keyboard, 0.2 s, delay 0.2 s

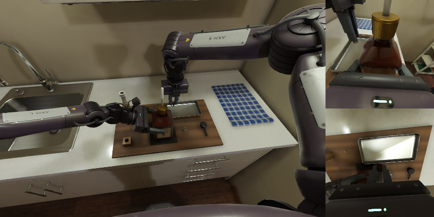R 50 477 442, 0 100 -1, 99 0 12, 15. L -9 508 346, 89 45 11, 13 0 -99, 88. Base. Camera 610, 0 76 64, 100 0 0

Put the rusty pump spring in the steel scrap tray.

R> d1 f28 w1 x5 L> x12
